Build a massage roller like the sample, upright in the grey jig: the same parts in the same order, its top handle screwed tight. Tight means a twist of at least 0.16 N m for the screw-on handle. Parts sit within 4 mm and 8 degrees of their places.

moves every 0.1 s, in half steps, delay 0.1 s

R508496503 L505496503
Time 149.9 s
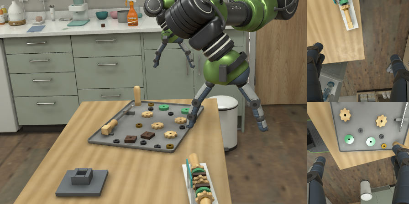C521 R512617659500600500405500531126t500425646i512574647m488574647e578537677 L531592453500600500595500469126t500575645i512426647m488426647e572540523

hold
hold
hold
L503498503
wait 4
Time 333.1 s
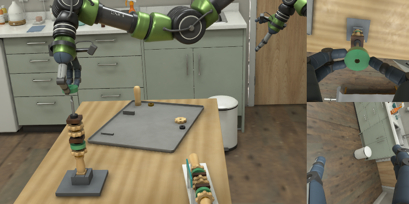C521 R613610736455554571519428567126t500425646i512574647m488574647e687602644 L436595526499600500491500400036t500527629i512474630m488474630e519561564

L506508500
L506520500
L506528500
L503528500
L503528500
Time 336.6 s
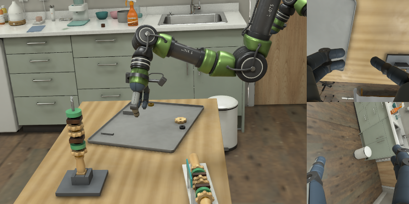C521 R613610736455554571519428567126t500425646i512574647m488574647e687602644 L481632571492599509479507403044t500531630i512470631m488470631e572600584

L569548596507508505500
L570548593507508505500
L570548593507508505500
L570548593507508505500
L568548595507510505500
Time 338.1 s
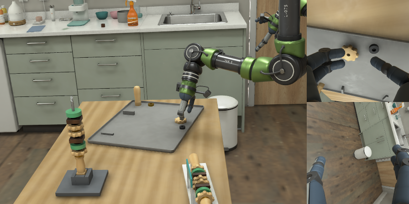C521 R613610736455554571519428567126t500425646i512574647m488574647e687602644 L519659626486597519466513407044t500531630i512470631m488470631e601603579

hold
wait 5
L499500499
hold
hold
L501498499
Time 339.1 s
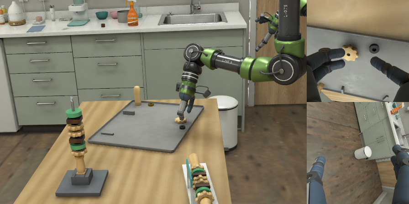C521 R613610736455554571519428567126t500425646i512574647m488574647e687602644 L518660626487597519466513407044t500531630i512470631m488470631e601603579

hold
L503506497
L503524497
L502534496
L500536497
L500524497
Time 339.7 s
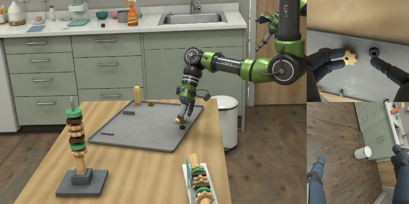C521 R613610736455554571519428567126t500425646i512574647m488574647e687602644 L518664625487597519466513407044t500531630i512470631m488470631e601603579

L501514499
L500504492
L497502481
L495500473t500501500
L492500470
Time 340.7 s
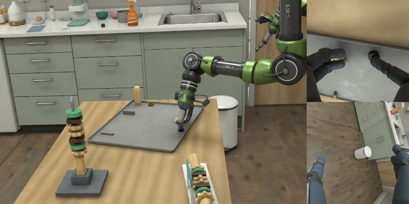C521 R613610736455554571519428567126t500425646i512574647m488574647e687602644 L517665620487597519466513407044t500531630i512470631m488470631e603602579

L497472487491498492500t500490500
L493486477482498486500t500495500i500505500m500505500
L492496470474498483500t500495500i500505500m500505500
L491500468474498483500t500497500i500505500m500505500
L493500474480498486500t500498499i500501500m500501500
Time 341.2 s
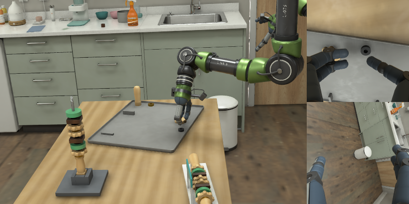C521 R613610736455554571519428567126t500425646i512574647m488574647e687602644 L515662615494600508467506406030t500524630i512477631m488477631e598603582

L495500483486498491500t500496498i500502499m500502499
L499498490493498495500t500498500i500501500m500501500
Lt500497499i500503499m500503499
Lt500495498i500504499m500504499
Lt500501500i500501500m500501500
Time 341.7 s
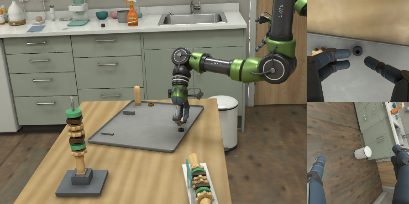C521 R613610736455554571519428567126t500425646i512574647m488574647e687602644 L514662612500600500469500405021t500518628i512480630m488480630e594603584

hold
L501508499t500504502i500499501m500499501
L501522499t500502501
L503534497
L503538497
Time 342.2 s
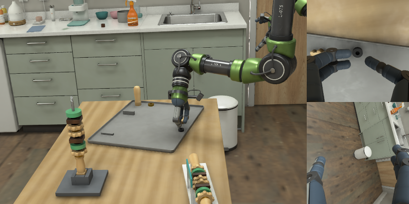C521 R613610736455554571519428567126t500425646i512574647m488574647e687602644 L514664612500600500469500405024t500521629i512480630m488480631e594603584

L503532497t500495500i500505500m500505500
L501520499
L501510499t500495500i500505500m500505500
L501504499t500496500i500505500m500505500
Lt500501501i500505500m500500499
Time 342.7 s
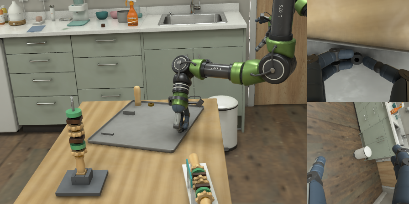C521 R613610736455554571519428567126t500425646i512574647m488574647e687602644 L515669612500600500469500405015t500517629i512485631m488484631e594603585

Lt500499500i500501499m500501499
Lt500498499m500502499
hold
Li500501499m500503499
hold
L503496500
L503484500
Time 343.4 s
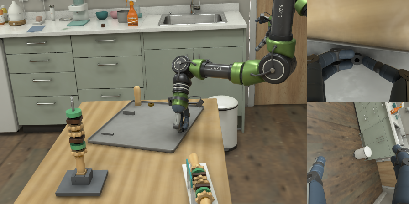C521 R613610736455554571519428567126t500425646i512574647m488574647e687602644 L515669612500600500469500405014t500516628i512486630m488484631e594603585

L500464497
L496442493
L487424482
L472412466500498500500
L455410449500496500500
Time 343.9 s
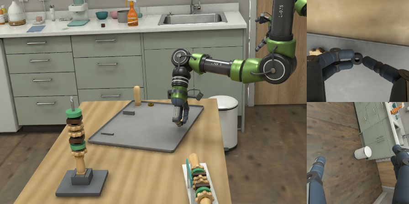C521 R613610736455554571519428567126t500425646i512574647m488574647e687602644 L514661611500600500469500405014t500516629i512486630m488485631e594603584

L443414436500494500500
L436420428499492499500
L434424422499492499500
L432424421500492500500
L432426421499492501500
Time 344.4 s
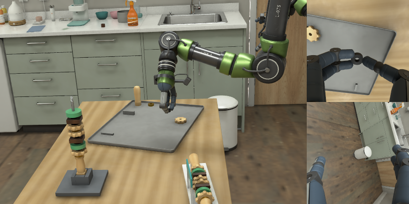C521 R613610736455554571519428567126t500425646i512574647m488574647e687602644 L501642598500600501473501404014t500516629i512486630m488485631e586602587

L432426421499492501500
L434426422499492501500
L434424422
L432426424499494501500
L431426422499492501500
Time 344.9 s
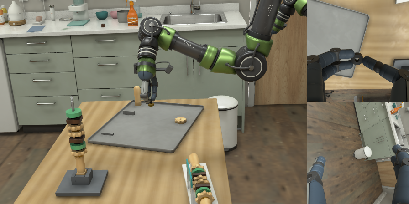C521 R613610736455554571519428567126t500425646i512574647m488574647e687602644 L486626581500600501479501402014t500516629i512486630m488485631e570600587

L432426421500492500500
L434424422500492500500
L434424422499494501500
L432424424499494501500
L434424422499492501500
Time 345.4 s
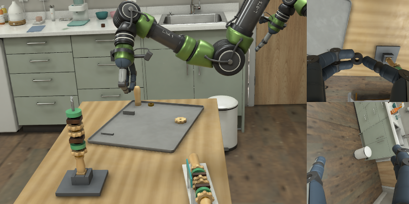C521 R613610736455554571519428567126t500425646i512574647m488574647e687602644 L470610564500600501484501401014t500516629i512486630m488485631e551592583

L434426422499492501500
L432428421499490501500
L430436418499492501500
L426450413500494500500
L424468412
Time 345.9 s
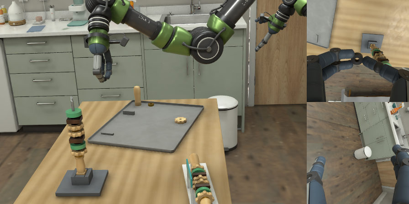C521 R613610736455554571519428567126t500425646i512574647m488574647e687602644 L454595546500600500490500400014t500516629i512486630m488485631e532578575

L423486410
L434498422
L448506439
L468506461
hold
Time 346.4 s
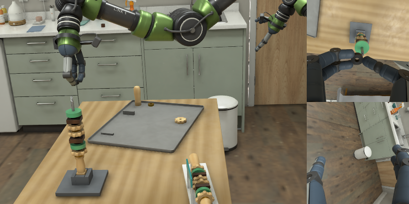C521 R613610736455554571519428567126t500425646i512574647m488574647e687602643 L438592528501600501492501400014t500516629i512486630m488485631e519562565

hold
L503498500
hold
hold
L503516500499500501500
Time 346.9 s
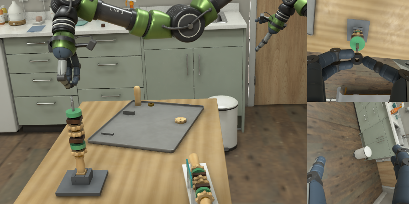C521 R613610736455554571519428567126t500425646i512574647m488574647e687602644 L436592526500600500491500400014t500516629i512486630m488485631e518560564

L504530502
L504538502
L504534502
L503530500
L504528499
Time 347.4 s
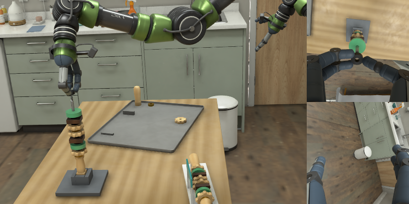C521 R613610736455554571519428567126t500425646i512574647m488574647e687602644 L436598526500600500491500400014t500516629i512486630m488485631e519562565

L504530499
L504532499
L503534500
L504536502i500501500m500502499
L504528502t500499500m500501500
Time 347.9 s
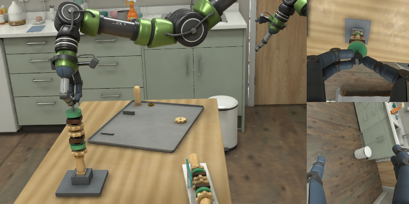C521 R613610736455554571519428567126t500425646i512574647m488574647e687602644 L436605526500600500491500400014t500516629i512486630m488485631e521563565

Lt500501500i500499500m500499500
L503502500t500502500i500498500m500498500
Lt500504500i500496500m500496500
hold
Li500497500
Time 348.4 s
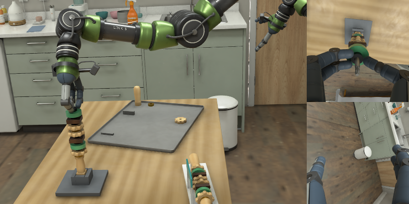C521 R613610736455554571519428567126t500425646i512574647m488574647e687602644 L436609526500600500491500400018t500519629i512484630m488483631e521564565

Li500498500
hold
Li500499500
L504496499
L506496500
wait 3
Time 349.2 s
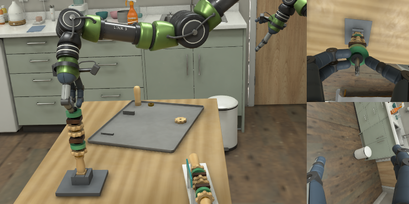C521 R613610736455554571519428567126t500425646i512574647m488574647e687602644 L436609526500600500491500400023t500521629i512480631m488480631e521565565

L523486499
L546478497
L575484509
L591498527t500504500i500496500m500496500
L592520555500504500500t500513501i500487501m500487500
L582536580500510500500t500514504i500486503m500486503
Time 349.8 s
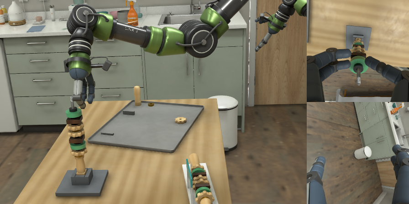C521 R613610736455554571519428567126t500425646i512574647m488574647e687602644 L447607528499600500491500400025t500522629i512480631m488480631e529574567

L572548596501512499500
L569552602501512499500i500495502
L566552602501512499500
L566552602500512500500
L566552602500512500500
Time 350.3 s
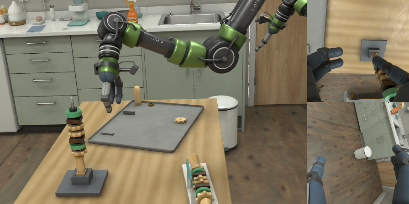C521 R613610736455554571519428567126t500425646i512574647m488574647e687602644 L463617548499600500484500401052t500535633i512466634m488466634e547590577

L566552602500510500500
L566552602501510499500
L565552603501512499500
L565552603501512499500
L566552602501512499500
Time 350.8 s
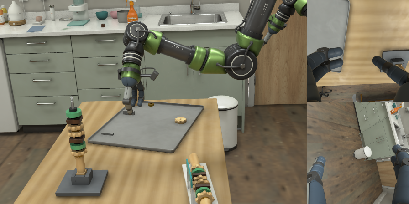C521 R613610736455554571519428567126t500425646i512574647m488574647e687602644 L477629570499600499475499403052t500535633i512466634m488466634e564598585

L566552602501510499500
L565552600500510500500
L565552600500510500500
L565552600501512499500
L565552603503512500500
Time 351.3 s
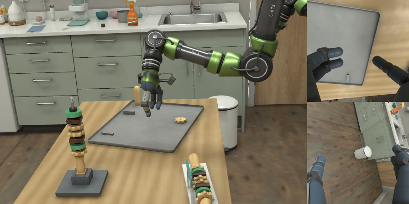C521 R613610736455554571519428567126t500425646i512574647m488574647e687602644 L491641593499600499467499406052t500535633i512466634m488466634e579601588

L565552603503512500500
L566552602501512499500
L565552600501512499500
L565550600
L562548597
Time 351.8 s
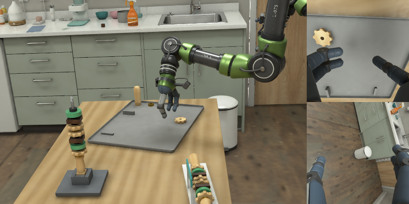C521 R613610736455554571519428567126t500425646i512574647m488574647e687602644 L505652616499600499459499409052t500535633i512466634m488466634e587602589

L553538581
L539528562
L522516534
hold
hold
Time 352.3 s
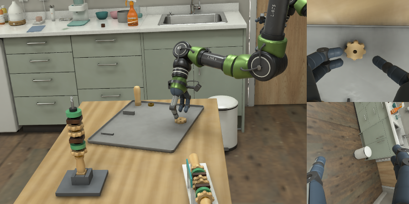C521 R613610736455554571519428567126t500425646i512574647m488574647e687602644 L515661632499600499457499410052t500535633i512466634m488466634e587602591

hold
L501498499
hold
L501500499
L500500500
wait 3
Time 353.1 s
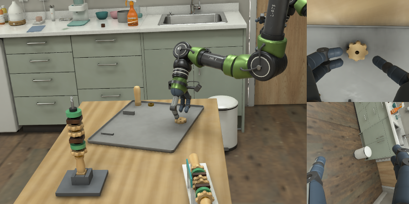C521 R613610736455554571519428567126t500425646i512574647m488574647e687602644 L515661633500600500457500410052t500535633i512466634m488466634e587602591

L500512497500502500500
L500526497
L503534497
L501534499t500496497i500504497m500504497
L501526499i500505497
L501518499t500496497m500504497
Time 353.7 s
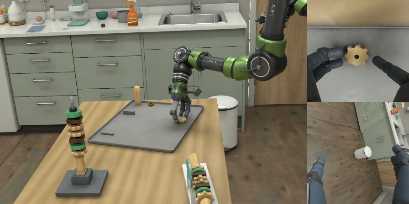C521 R613610736455554571519428567126t500425646i512574647m488574647e687602644 L515666633500600500456500410051t500534633i512467633m488467633e587602591

L501510499t500497499i500503499m500503499
Lt500496499i500506499m500505499
L501502499t500495500m500505500
Lt500499500i500501500m500502500
Lt500497498i500501499
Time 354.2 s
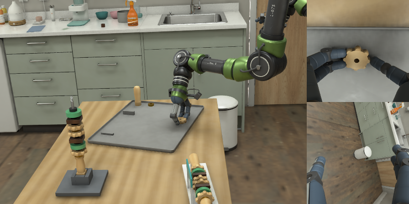C521 R613610736455554571519428567126t500425646i512574647m488574647e687602644 L515669633500600500457500410040t500530630i512473631m488473631e587602591

Lt500495498i500503499m500503499
Lt500492497i500505498m500504498
L501498499
L501488499m500505498
L501472499
L499452496
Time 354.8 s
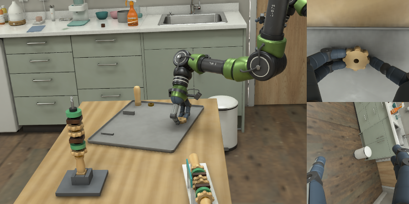C521 R613610736455554571519428567126t500425646i512574647m488574647e687602644 L515669633500600500456500410039t500528629i512473630m488472630e587602591

L494434487
L481420469500498500500
L466414450500496500500
L450418429500492500500
L441424419500490500500
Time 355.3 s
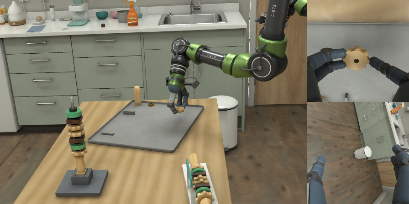C521 R613610736455554571519428567126t500425646i512574647m488574647e687602644 L512654628500600500457500410039t500528629i512473630m488473630e587602590

L437430411500488500500
L436434410499488501500
L436436410499490501500
L436436410499490501500
L436434410499490501500
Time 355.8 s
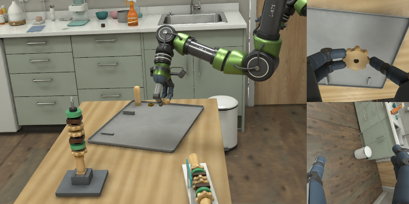C521 R613610736455554571519428567126t500425646i512574647m488574647e687602644 L497638608500600501465501406039t500528629i512473630m488473630e579601590

L437434408497490500500
L437436408497490500500
L436436410499490501500
L436436410500490500500
L437434411500490500500
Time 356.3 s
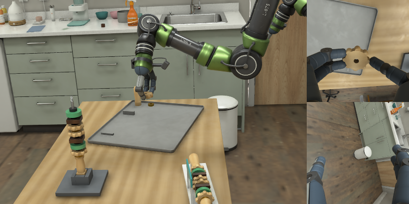C521 R613610736455554571519428567126t500425646i512574647m488574647e687602644 L483625590500600500472500404038t500528629i512473630m488473630e568599590

L439434410499490501500
L437434411499490501500
L436434410499490501500
L436434410499490501500
L439434410499490501500
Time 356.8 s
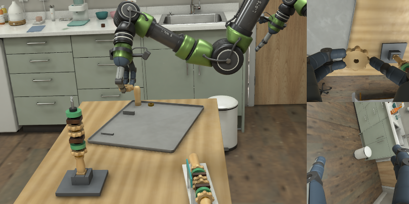C521 R613610736455554571519428567126t500425646i512574647m488574647e687602644 L469611570500600500479500402038t500528629i512473630m488473630e551592585

L439434410499488501500
L439436410500486500500
L436442410500486500500
L433452407499490501500
L432464403
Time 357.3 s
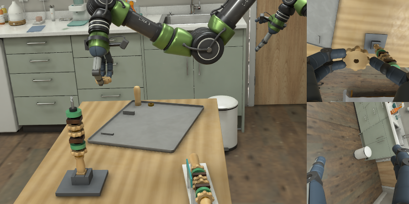C521 R613610736455554571519428567126t500425646i512574647m488574647e687602643 L454598550501600500489500401038t500528629i512473630m488473630e533579577

L432482400
L435496406
L448506423500500503500
L462508445
L481506469
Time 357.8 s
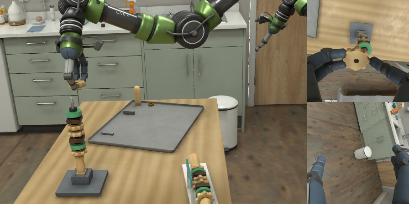C521 R613610736455554571519428567126t500425646i512574647m488574647e687602643 L439594530501600500491500400038t500528629i512473630m488473630e521564566

hold
hold
hold
hold
L504510499
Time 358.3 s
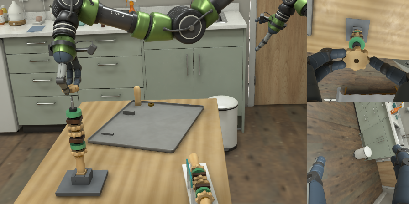C521 R613610736455554571519428567126t500425646i512574647m488574647e687602644 L436595526500600500491500400038t500528629i512473630m488473630e519561564

L504520499
L506530500t500494499i500506498
L504530502
L503530500
L503528500
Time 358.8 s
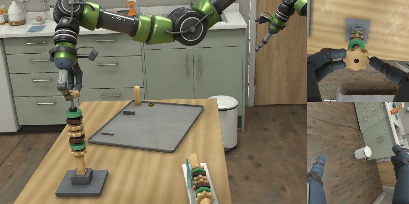C521 R613610736455554571519428567126t500425646i512574647m488574647e687602644 L436600526500600500491500400039t500529629i512473630m488473630e520563565

L504530499
L504528499t500495499i500504499m500504499
L503520500t500498500i500501500m500501500
L503510500t500501500i500499500m500499500
Lt500502500i500498500m500498500
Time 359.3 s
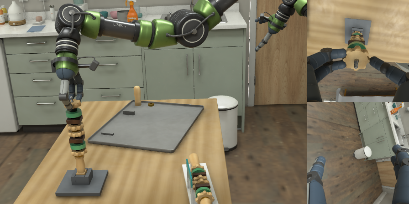C521 R613610736455554571519428567126t500425646i512574647m488574647e687602644 L436607526500600500491500400039t500529630i512473631m488473630e521564565

Lt500503500i500497500m500497500
Lt500504501i500496501m500496502
Lt500505503i500495503m500495503
hold
hold
